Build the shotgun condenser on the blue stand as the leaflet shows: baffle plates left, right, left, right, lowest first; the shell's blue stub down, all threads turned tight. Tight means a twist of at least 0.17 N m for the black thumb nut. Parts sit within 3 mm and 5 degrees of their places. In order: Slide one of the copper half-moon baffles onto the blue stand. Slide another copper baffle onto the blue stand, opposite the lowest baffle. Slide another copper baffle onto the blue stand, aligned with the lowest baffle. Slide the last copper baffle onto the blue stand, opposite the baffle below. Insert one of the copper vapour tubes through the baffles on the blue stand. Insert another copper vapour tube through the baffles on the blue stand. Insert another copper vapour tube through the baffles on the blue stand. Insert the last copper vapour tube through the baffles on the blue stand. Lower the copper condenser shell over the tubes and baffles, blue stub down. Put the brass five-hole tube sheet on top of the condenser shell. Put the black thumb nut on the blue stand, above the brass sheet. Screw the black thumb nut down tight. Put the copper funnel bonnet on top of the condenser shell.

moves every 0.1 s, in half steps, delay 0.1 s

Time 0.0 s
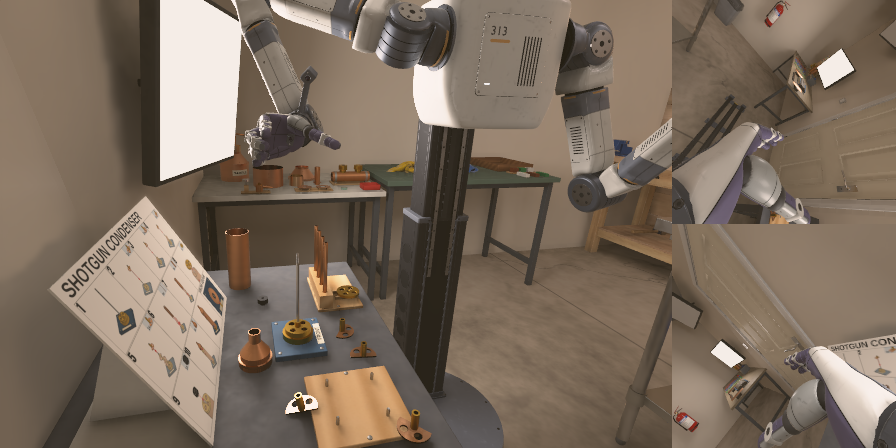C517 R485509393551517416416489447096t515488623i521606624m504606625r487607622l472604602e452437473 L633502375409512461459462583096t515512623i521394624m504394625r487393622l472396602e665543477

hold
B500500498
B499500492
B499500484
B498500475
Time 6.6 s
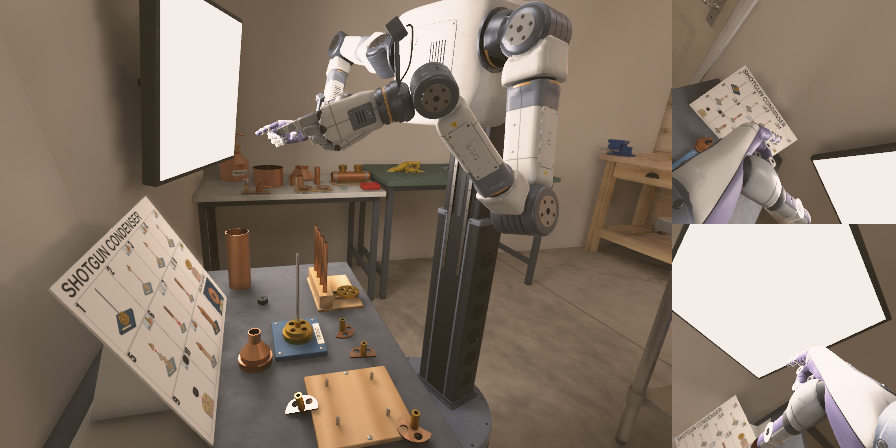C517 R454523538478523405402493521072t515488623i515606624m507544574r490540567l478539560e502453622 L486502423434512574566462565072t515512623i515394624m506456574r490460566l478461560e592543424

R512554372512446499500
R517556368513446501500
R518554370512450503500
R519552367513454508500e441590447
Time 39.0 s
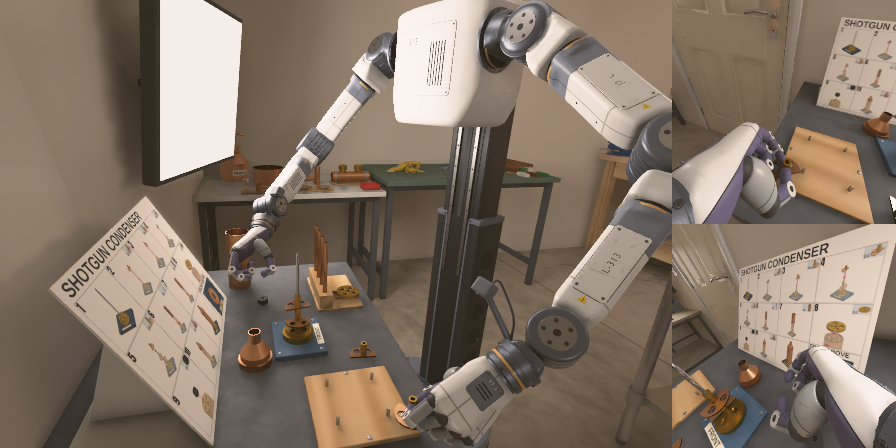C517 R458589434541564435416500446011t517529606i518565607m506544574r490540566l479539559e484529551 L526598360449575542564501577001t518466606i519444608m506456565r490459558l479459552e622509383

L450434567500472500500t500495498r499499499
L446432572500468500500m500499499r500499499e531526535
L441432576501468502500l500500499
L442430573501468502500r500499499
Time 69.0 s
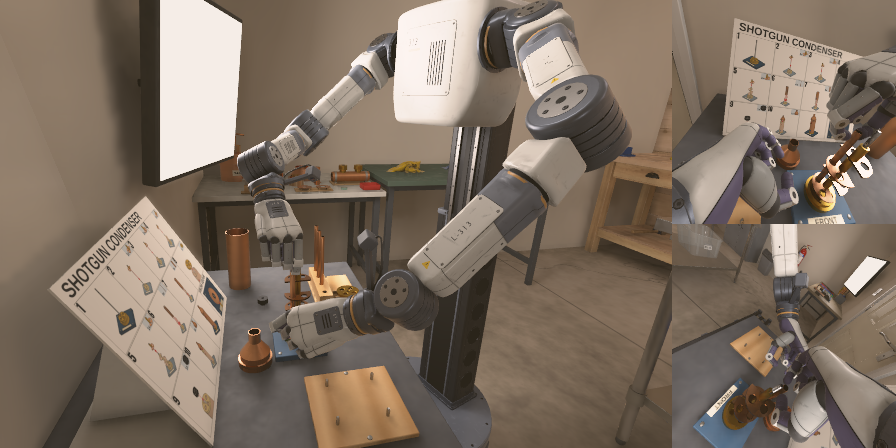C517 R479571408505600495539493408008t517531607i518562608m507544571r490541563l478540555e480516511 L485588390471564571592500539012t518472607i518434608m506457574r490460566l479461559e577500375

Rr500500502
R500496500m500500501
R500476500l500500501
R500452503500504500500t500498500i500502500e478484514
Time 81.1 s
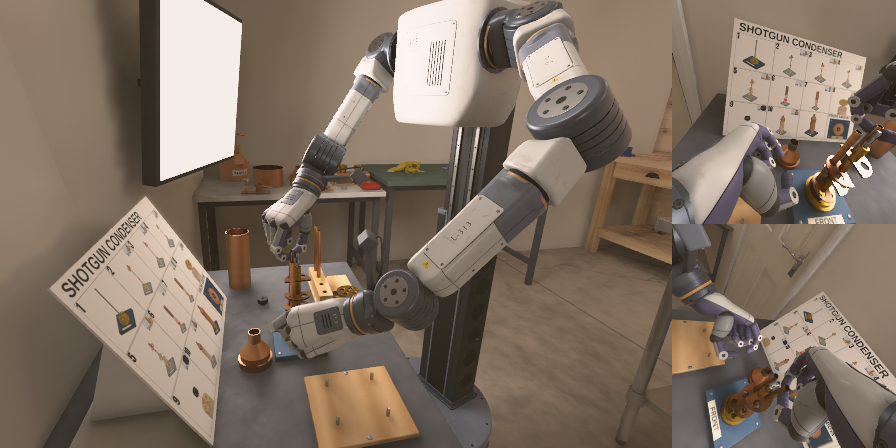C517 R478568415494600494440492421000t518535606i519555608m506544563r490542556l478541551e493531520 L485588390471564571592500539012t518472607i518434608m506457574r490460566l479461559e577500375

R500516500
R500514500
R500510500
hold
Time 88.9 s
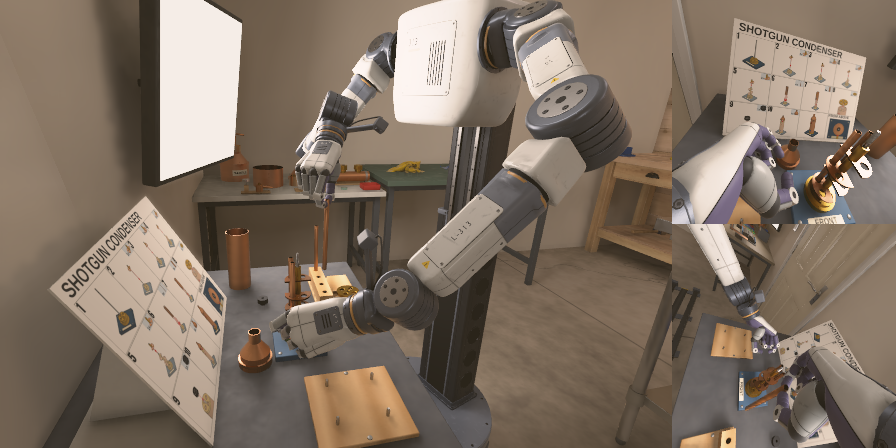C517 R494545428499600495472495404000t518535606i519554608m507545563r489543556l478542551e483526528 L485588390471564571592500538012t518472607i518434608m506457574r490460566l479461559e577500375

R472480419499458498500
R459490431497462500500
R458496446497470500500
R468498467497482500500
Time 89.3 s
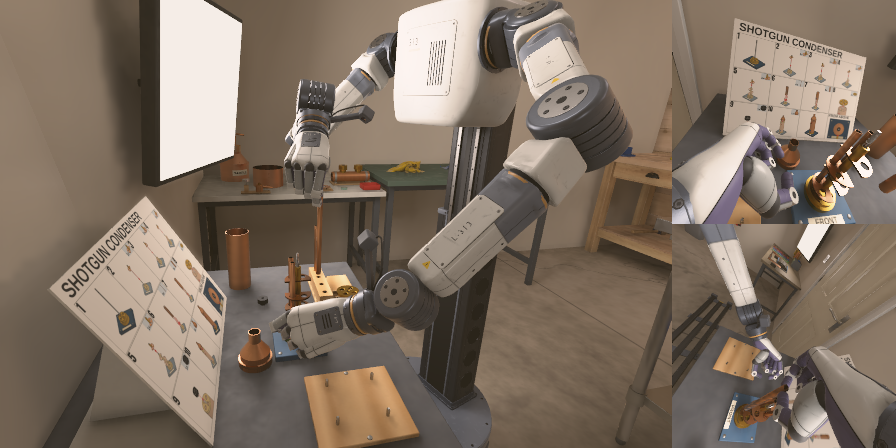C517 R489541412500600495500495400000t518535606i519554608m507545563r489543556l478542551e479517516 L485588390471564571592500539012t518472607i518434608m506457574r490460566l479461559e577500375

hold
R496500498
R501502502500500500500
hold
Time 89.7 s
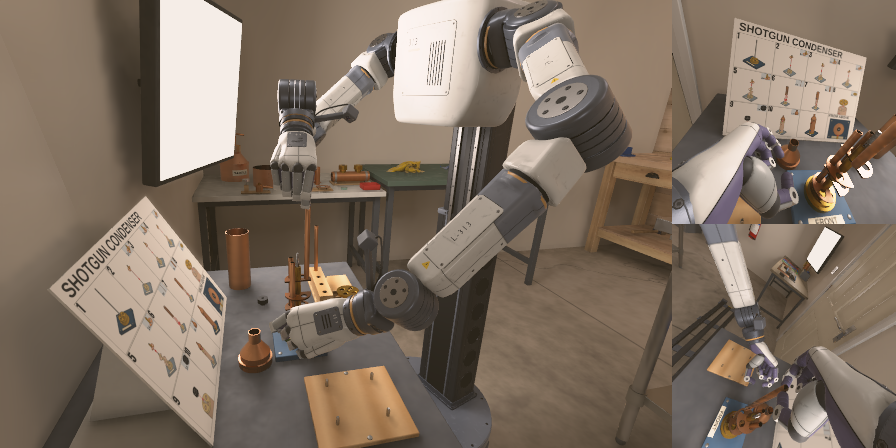C517 R486541409501600494505493400000t518535606i519554608m507545563r489543556l478542551e478516515 L485588390471564571592500539012t518472607i518434608m506457574r490460566l479461559e577500375

R500500500
hold
hold
R497502500
R493506500500500497500
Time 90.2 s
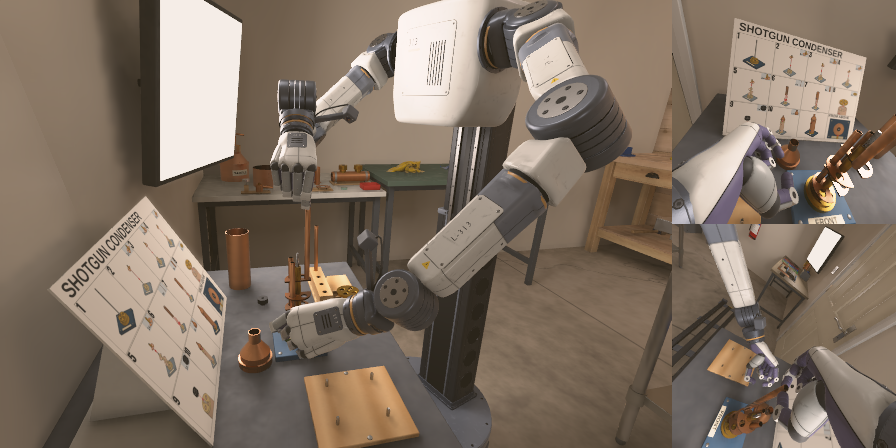C517 R486541409501600494505494400000t518535606i519554608m507545563r489543556l478542551e478516515 L485588390471564571592500539012t518472607i518434608m506457574r490460566l479461559e577500375

R493518500
R496532501
R497540502
R497536502
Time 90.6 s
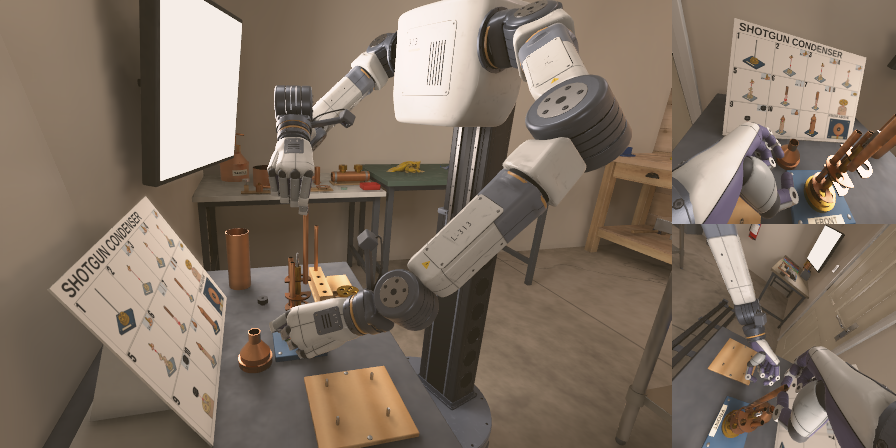C517 R485546409502600494505494400000t518535606i519554608m507545563r489543556l478542551e479518516 L485588390471564571592500539012t518472607i518434608m506457574r490460566l479461559e577500375

R497522502
hold
hold
hold
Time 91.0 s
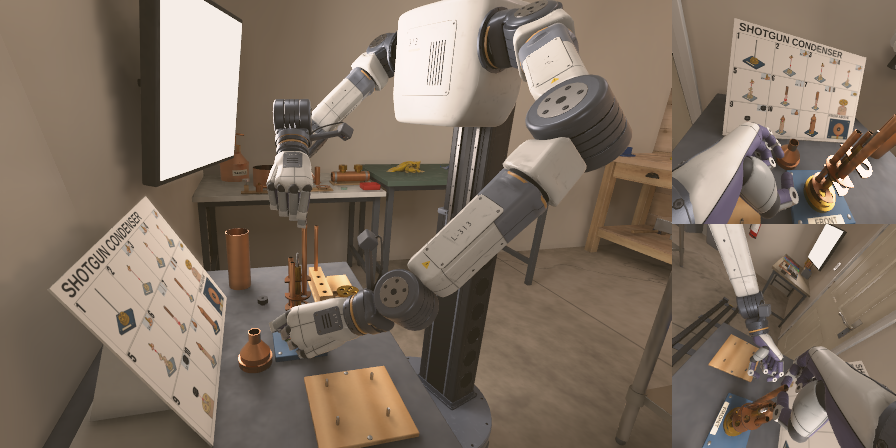C517 R484550410502600494505494400000t518535606i519554608m507545563r489543556l478542551e480519517 L485588390471564571592500538012t518472607i518434608m506457574r490460566l479461559e577500375

hold
R500504500
R500508500498500501500
R500512500
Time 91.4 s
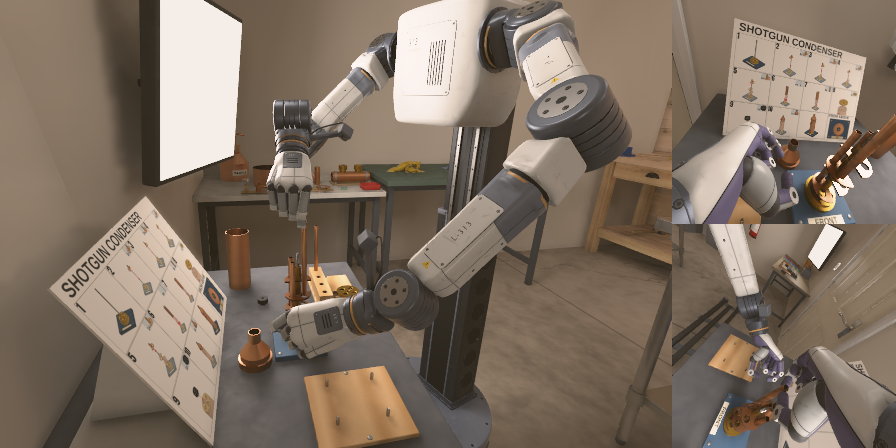C517 R484550410502600494505494400000t518535606i519554608m507545563r489543556l478542551e480519517 L485588390471564571592500539012t518472607i518434608m506457574r490460566l479461559e577500375

R500510500
R500508500
hold
hold
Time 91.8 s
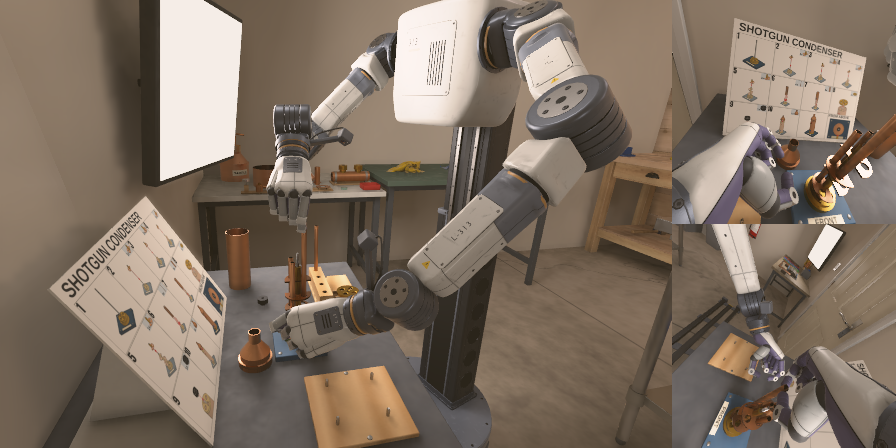C517 R484552409502600493505493400000t518535606i519554608m507545563r489543556l478542551e480520517 L485588390471564571592500539012t518472607i518434608m506457574r490460566l479461559e577500375

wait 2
R500516500
R500534500
R503544500
R502542499
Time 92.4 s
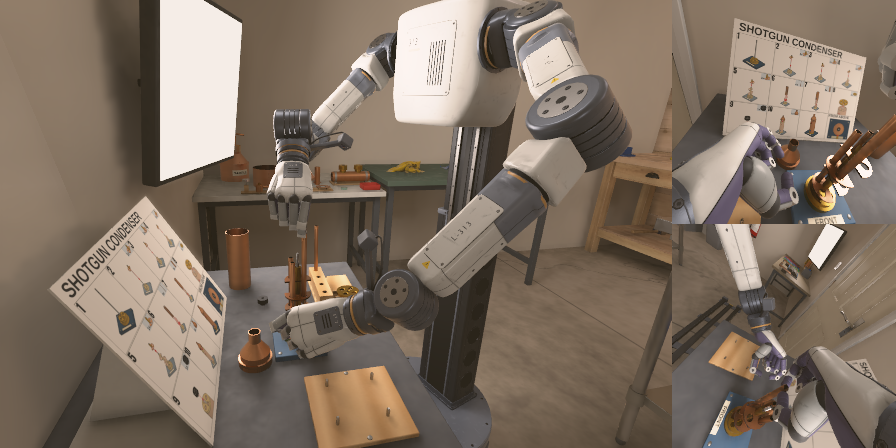C517 R484556409502600493505493400000t518535606i519554608m507545563r489543556l478542551e482521518 L485588390471564571592500539012t518472607i518434608m506457574r490460566l479461559e577500375

R500540500
R501536502
R500522500
hold
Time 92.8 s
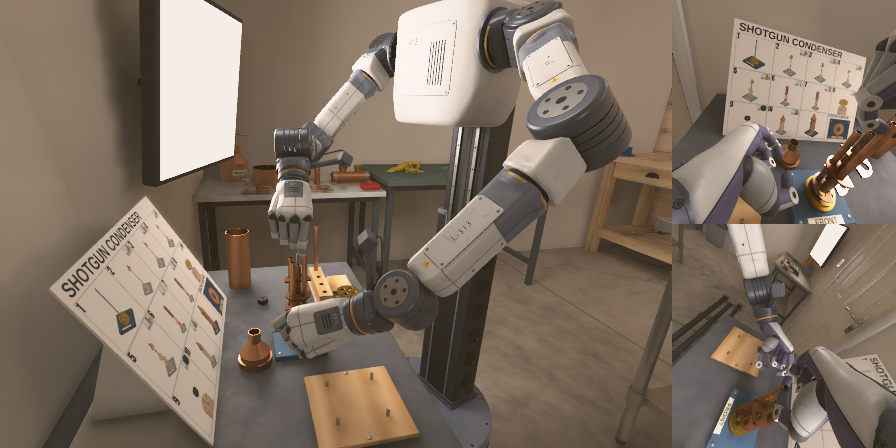C517 R484564410502600493505493400000t518535606i519554608m507545563r489543556l478542551e484523518 L485588390471564571592500539012t518472607i518434608m506457574r490460566l479461559e577500375

hold
hold
hold
R500502500502500499500
R500506500
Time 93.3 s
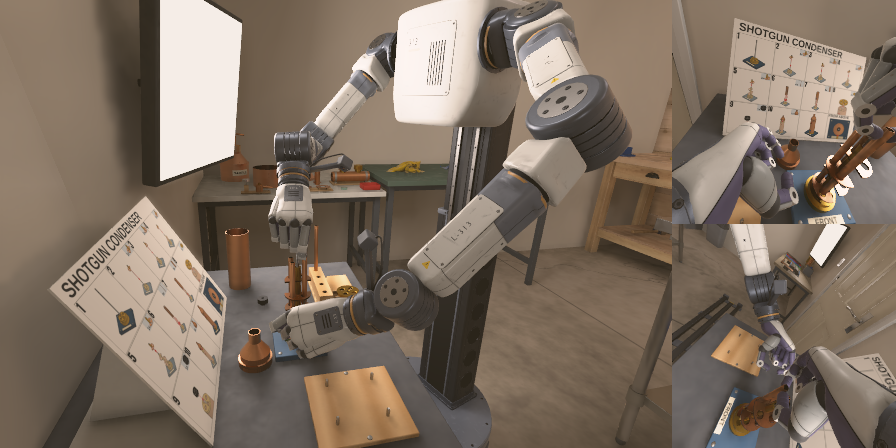C517 R484565409502600494505494400000t518535606i519554608m507545563r489543556l478542551e484523518 L485588390471564571592500539012t518472607i518434608m506457574r490460566l479461559e577500375

R500510500
R500512500
R500508500
R500504500
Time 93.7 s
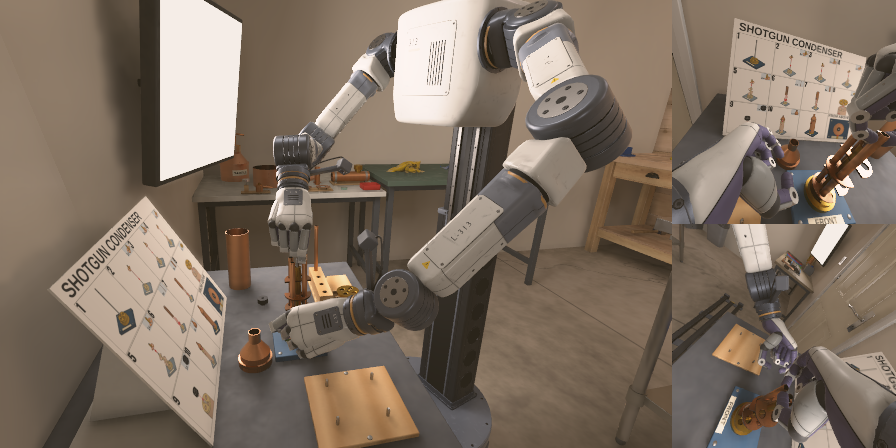C517 R484567409502600494505494400000t518535606i519554608m507545563r489543556l478542551e484524518 L485588390471564571592500539012t518472607i518434608m506457574r490460566l479461559e577500375

hold
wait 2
R500502500
R500506500
R500512500
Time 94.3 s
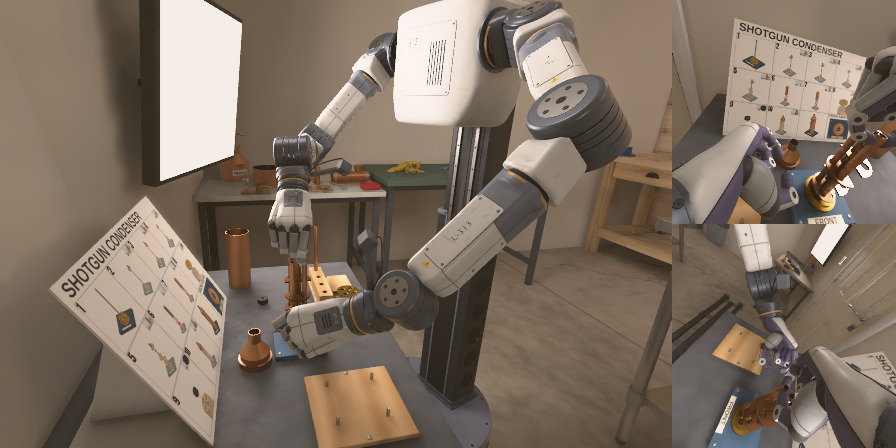C517 R484567409502600494505494400000t518535606i519554608m507545563r489543556l478542551e484524518 L485588390471564571592500539012t518472607i518434608m506457574r490460566l479461559e577500375

R500514500
R500516500
R500516500
hold
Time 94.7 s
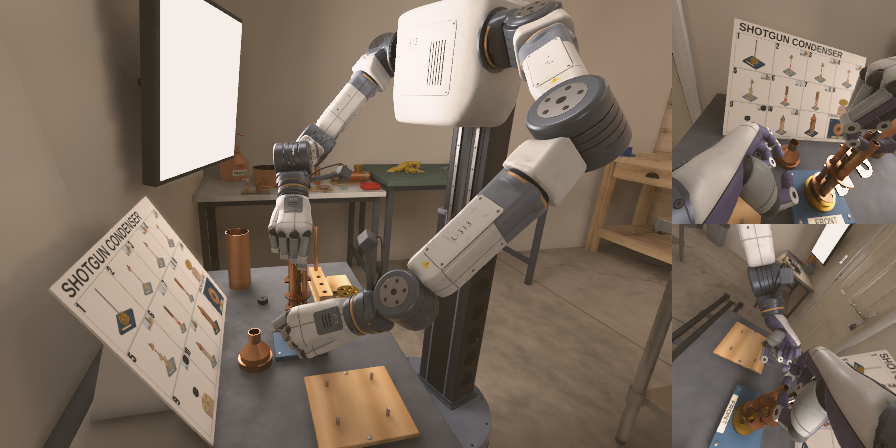C517 R484571409502600494505494400000t518535606i519554608m507545563r489543556l478542551e485525518 L485588390471564571592500539012t518472607i518434608m506457574r490460566l479461559e577500375

hold
hold
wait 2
Rt501504498i501496498
Rt499500500i500499500
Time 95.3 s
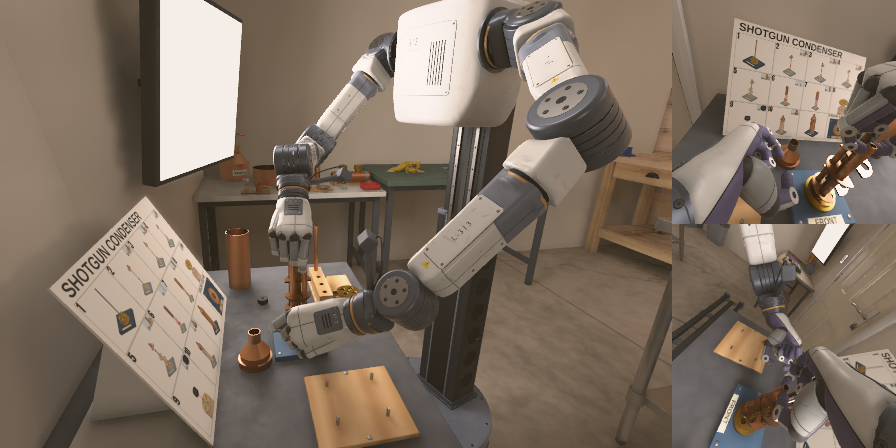C517 R484571409502600494505494400000t518535606i519554608m507545563r489543556l478542551e486525518 L485588390471564571592500539012t518472607i518434608m506457574r490460566l479461559e577500375

Rt500498500i500502500
Rt500495501i499504500
Rt500494500i499508499m500499503r500499502l500500502
Rt500496500m500499507r501496503l500499504
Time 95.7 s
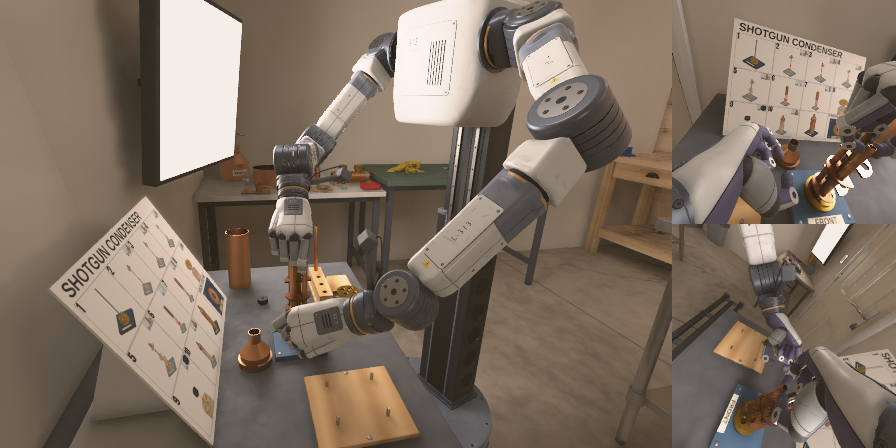C517 R484571409502600494505494400007t518530607i518559608m507545563r490543556l478542552e486525518 L485588390471564571592500539012t518472607i518434608m506457574r490460566l479461559e577500375

Rt500501500i500504500m500498507r500499505l500499503
Rt500503500m500499506r500499503l501498505
Rm500500505r500501505l501500503
Rl501500502
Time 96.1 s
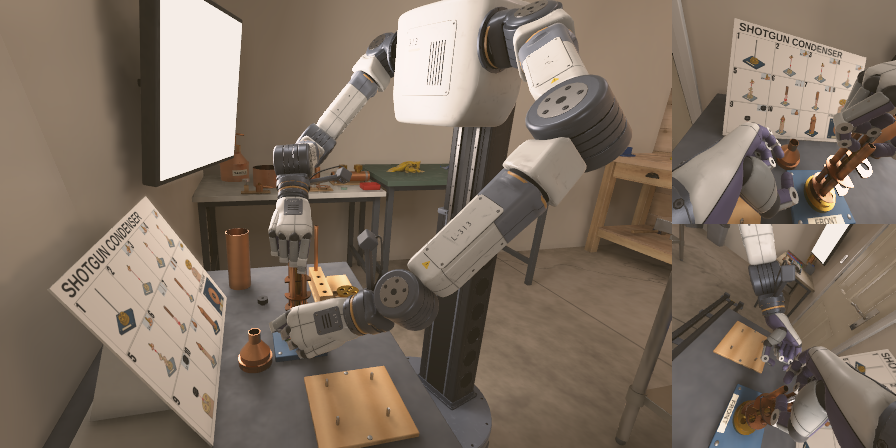C517 R484571409502600494505494400007t518531607i518563608m507543572r490541562l478540557e485525518 L485588390471564571592500539012t518472607i518434608m506457574r490460566l479461559e577500375

Rr500501503l500500502
Ri500499500r500500502
Rm500500501
R500498500r500499501l501499501
R500478500r500499501
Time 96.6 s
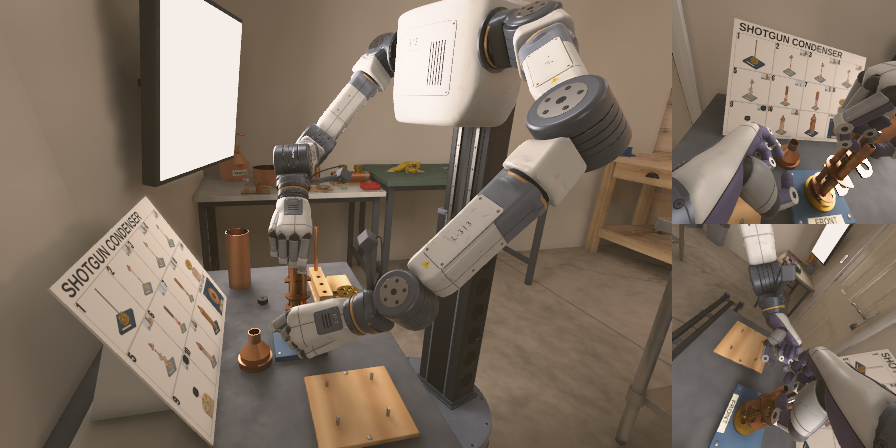C517 R484571409502600494505494400006t518532607i518562608m507543574r490541565l478539559e485525518 L485588390471564571592500539012t518472607i518434608m506457574r490460566l479461559e577500375

R499458506501500502500t500497500i499503500
R501454529501506504500
R504468556502512506500
R507486587502516509500
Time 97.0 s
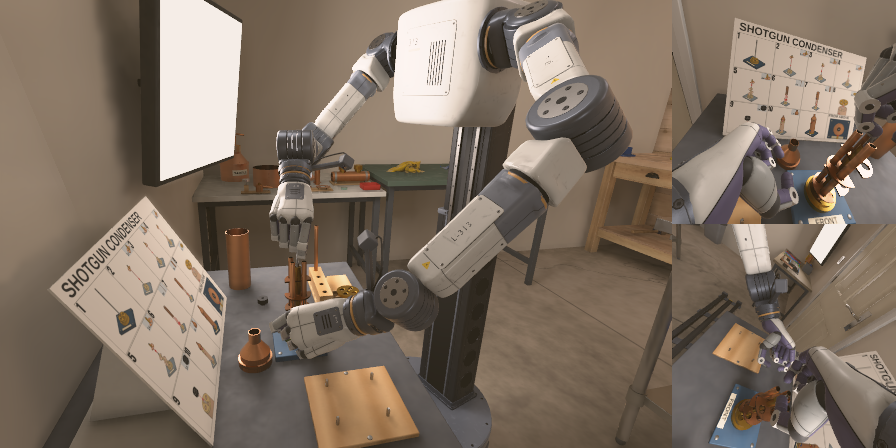C517 R484563415499600495501495400010t517529606i517565608m507543574r490540566l479539560e483525524 L485588390471564571592500539012t518472607i518434608m506457574r490460566l479461559e577500375

R507494604501518512500
R507502614502520513500
R508504611502520513500e512516603
R508510608502520513500e516512600
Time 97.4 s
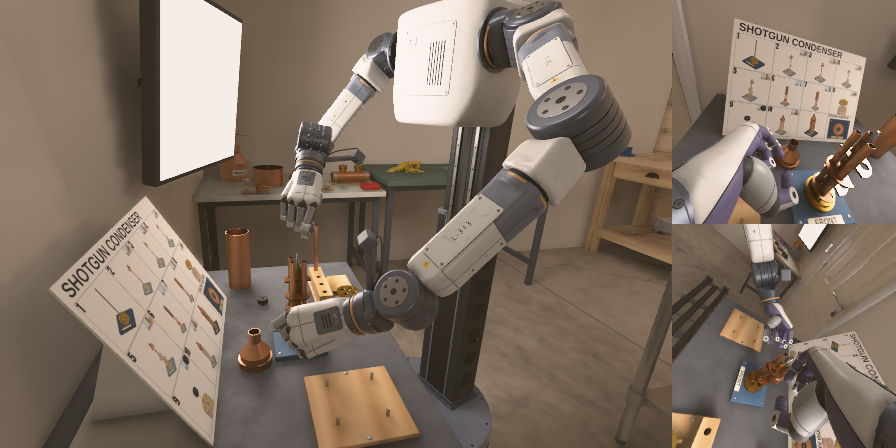C517 R485562437489599496488495401011t517529607i517565608m507543574r490540566l479539560e485530544 L485588390471564571592500538012t518472607i518434608m506457574r490460566l479461559e577500375

R508514606502520513500e523508595
R508518601504520512500
R506520600504520512500
R507520597504518512500
